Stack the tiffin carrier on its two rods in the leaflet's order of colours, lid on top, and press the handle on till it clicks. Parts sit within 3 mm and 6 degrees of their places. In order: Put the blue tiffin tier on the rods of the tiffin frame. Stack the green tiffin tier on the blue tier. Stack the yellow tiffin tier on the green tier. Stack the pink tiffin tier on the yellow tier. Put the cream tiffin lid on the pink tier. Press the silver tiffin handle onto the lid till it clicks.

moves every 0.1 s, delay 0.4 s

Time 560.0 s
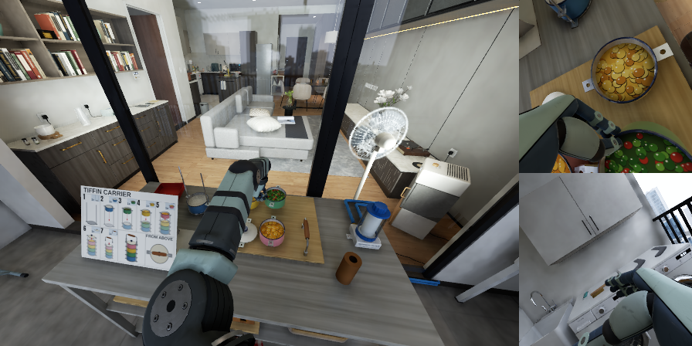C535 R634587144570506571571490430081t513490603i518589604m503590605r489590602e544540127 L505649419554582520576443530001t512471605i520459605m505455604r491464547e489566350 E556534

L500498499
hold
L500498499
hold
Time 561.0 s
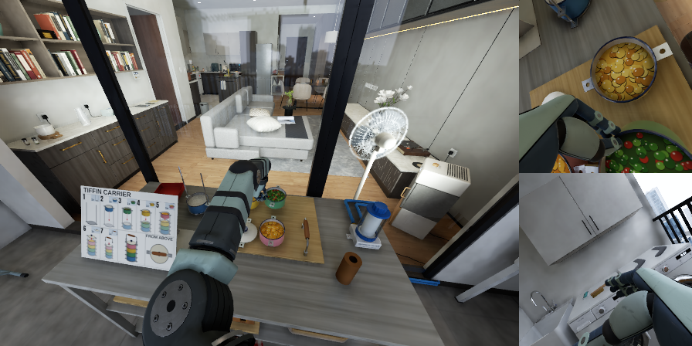C535 R634587144570506571571490430081t513490603i518589604m503590605r489590602e544540126 L505648419554582520576443530001t512471605i520459605m505455604r491464547e489567350 E556534

L475473493500483499500
L472473493500481500500
L472472492500481500500t502486495m500504499r500499500
L472472492499481499500
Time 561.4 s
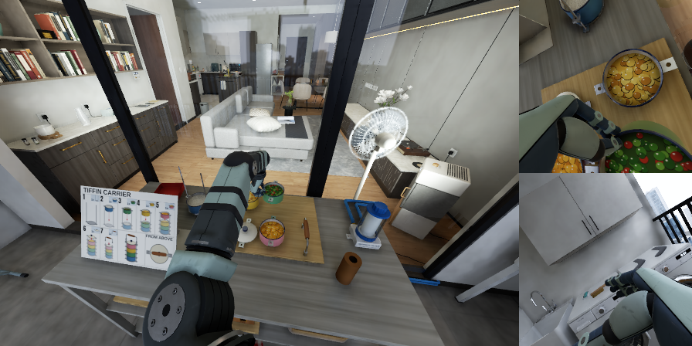C535 R634587144570506571571490430081t513490603i518589604m503590605r489590602e544540127 L502639418552582524573442536001t512471605i520459605m505455604r491464547e487559348 E556534

L472472492500481499500
L472473492500480499500
L472473492500480499500
L473472493500481499500
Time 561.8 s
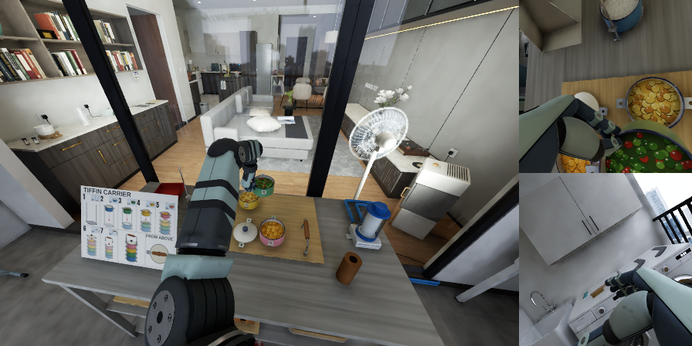C535 R634587144570506571571490430081t513490603i518589604m503590605r489590602e544540126 L492630416545582535563443553001t512471605i520459605m505455604r491464547e480549346 E556534

L473472493500481500500
L473472493500481500500
L473472492500481499500
L473472492500481499500
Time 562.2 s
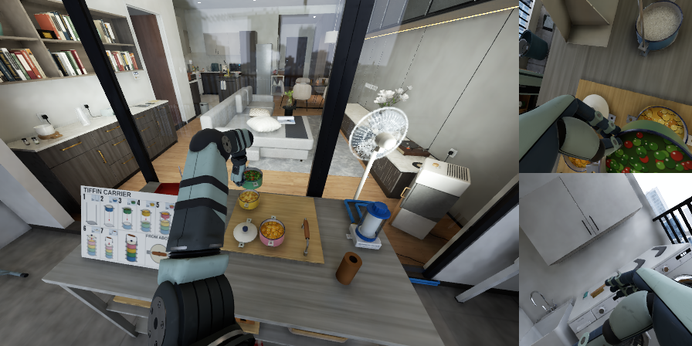C535 R634587144570506571571490430081t513490603i518589604m503590605r489590602e544540127 L480619414534582546545443569001t512470605i520458605m505455605r491463547e472542343 E556534

L473472493500480499500e494489492
L473473493500480499500
L473473493501481500500
L474474493501482500500
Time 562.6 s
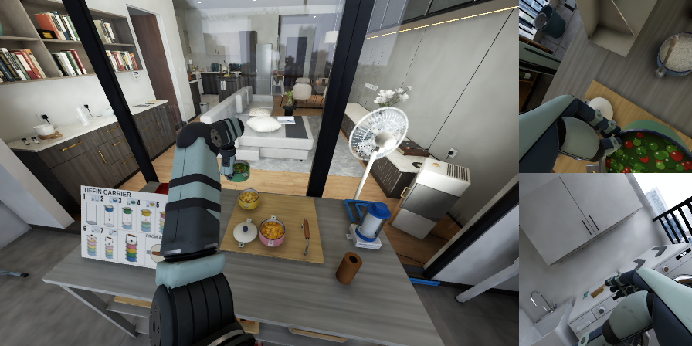C535 R634587144570506571571490430081t513490603i518589604m503590605r489590602e544540127 L467607411519582554521443580001t512470605i520458605m505455605r491463547e467538340 E556534

L476475494501483500500
L479484495500485499500
L483494495500488499500
L489505497501493500500
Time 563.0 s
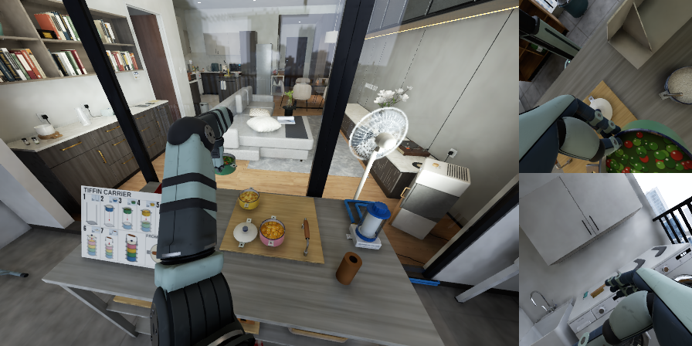C534 R634587144570506571571490430081t513490603i518589604m503590605r489590602e544541127 L455596408503582557498443582001t512470604i520458605m505454605r491463547e465534337 E556534

L495508498501497501500
L499506499
hold
hold
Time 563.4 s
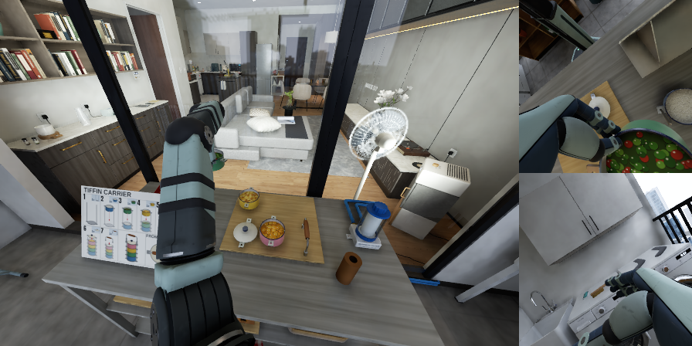C534 R634587144570506571571490430081t513490603i518589604m503590605r489590602e544541127 L447591407493583556481444580001t512470604i520458606m505454605r491463547e464534337 E556534

L500498498
hold
B499501500
B493506500
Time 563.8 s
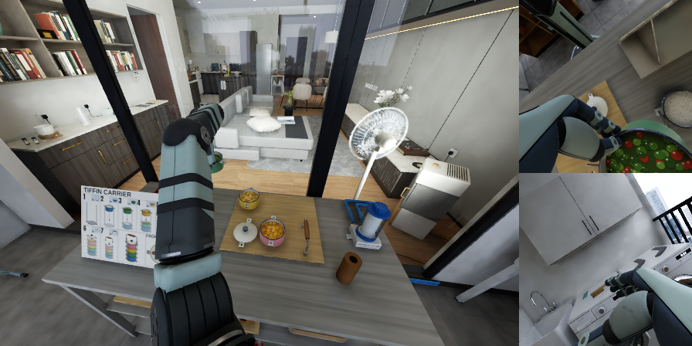C535 R634587144570506571571490430081t513490603i518589604m503590605r489590602e545541126 L446594407491583556480444580001t512470604i520458606m505454605r491463547e463535337 E556534

B482516500
L496499499501500500500 B471526500
B463533500
B462534500
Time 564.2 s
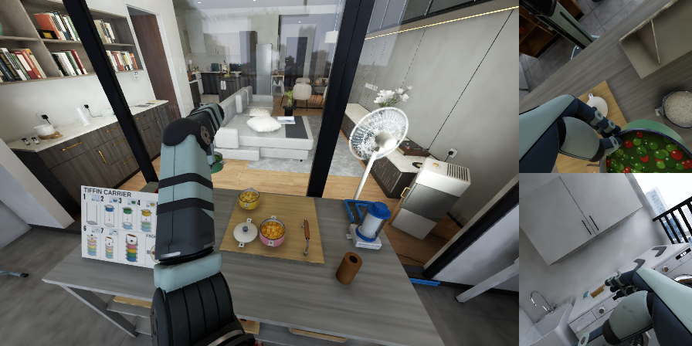C534 R634587144570506571571490430081t513490603i518589604m503590605r489590602e544541127 L446594407491583556480444580001t512470604i520458606m505454605r491463547e462535337 E556534

B466531501
B476522501
B489510500
hold
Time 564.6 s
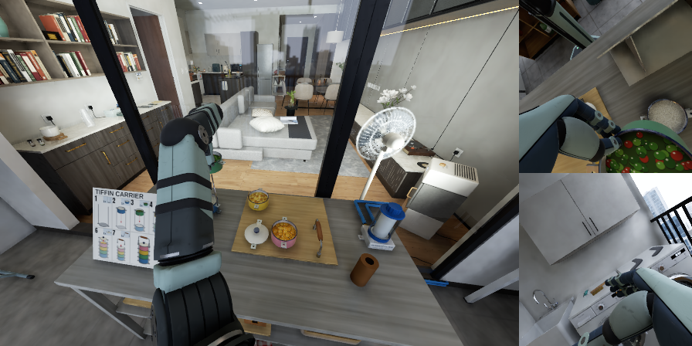C534 R633587144570506571571490430081t513490603i518589604m503590605r489590602e546540126 L445594406491582556480443580001t512470604i520458606m505454605r491463547e464535336 E556534

hold
hold
hold
hold
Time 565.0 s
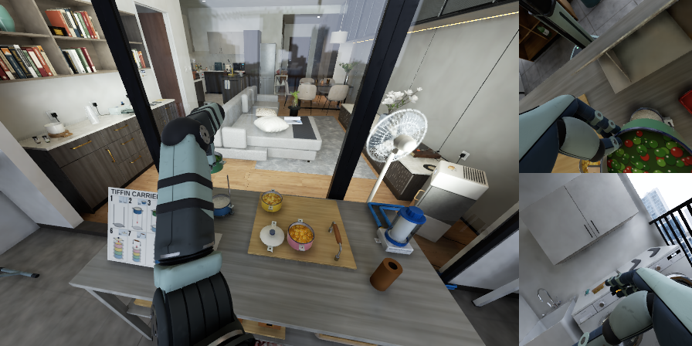C535 R636586143570506571571490430081t513490603i518589604m503590605r489590602e548541126 L448594406492582556480444580001t512470604i520458606m505454605r491463547e465534336 E556534

hold
hold
hold
hold
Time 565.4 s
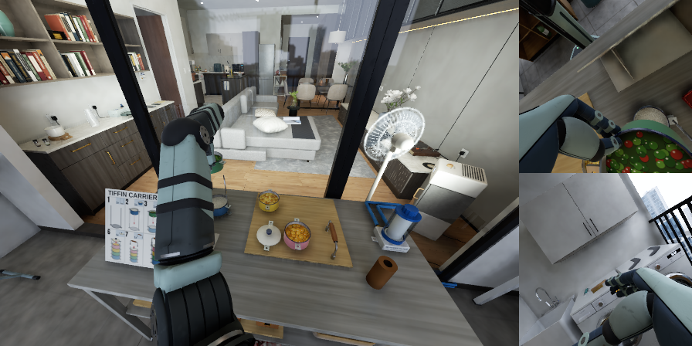C534 R634588144570506571571490430081t513490603i518589604m503590605r489590602e544541127 L446594406491582556480443580001t512470604i520458606m505454605r491463547e462535337 E556534

hold
L499503499501501499500
L498507499
L499511499500502498500
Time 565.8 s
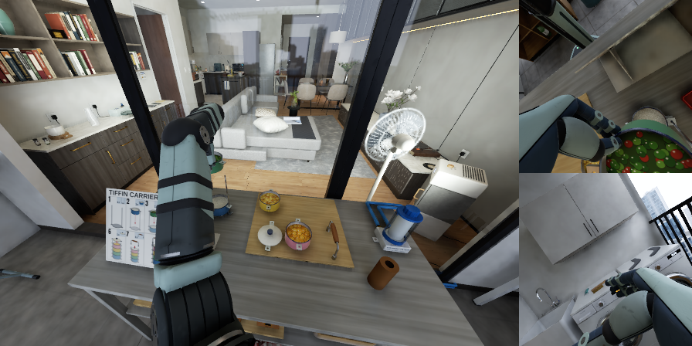C534 R634587144570506571571490430081t513490603i518589604m503590605r489590602e544541127 L446594407491582556480443580001t512470604i520458606m505454605r491463547e462535337 E556534

L500513499
L500514499
L499514499
L499514499t500487496i499503498
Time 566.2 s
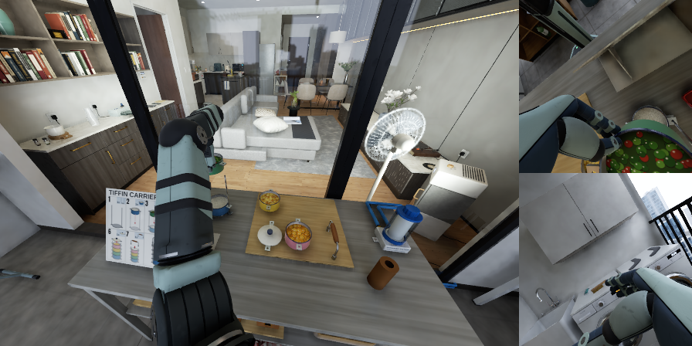C535 R634587144570506571571490430081t513490603i518589604m503590605r489590602e545541127 L447596407493582556480443580001t512470604i520458606m505454605r491463547e461535337 E556534

L499513499
L499511498
L500507499
L500503499
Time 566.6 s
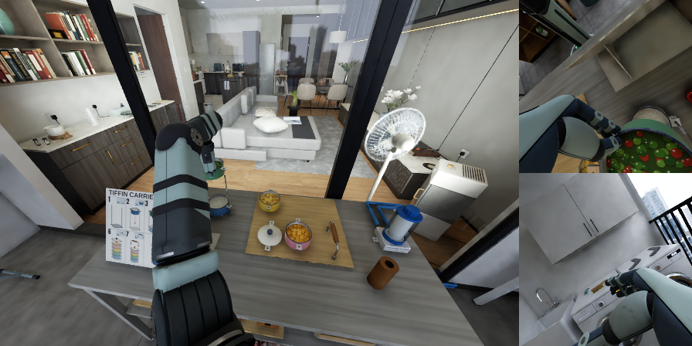C535 R634587144570506571571490430081t513490603i518589604m503590605r489590602e544541127 L447603407494583556481444581001t512470604i520458606m505454605r491463547e458537337 E556534

hold
hold
hold
Lt502486495i499502499
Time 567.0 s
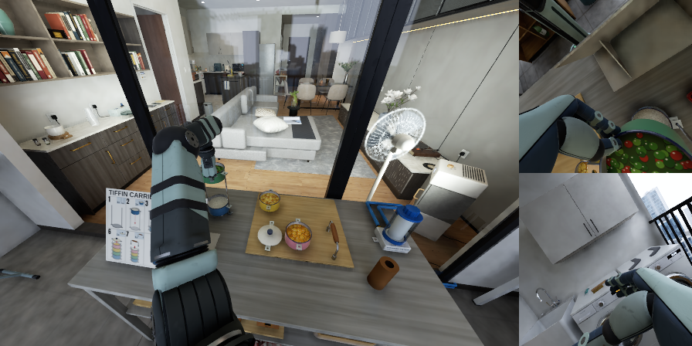C535 R634587144570506571571490430081t513490603i518589604m503590605r489590602e545541126 L447608407494583556481444581002t511471605i520459605m505454605r491463547e456539338 E556534

hold
hold
L499499498502499499500
L499499498502499498500
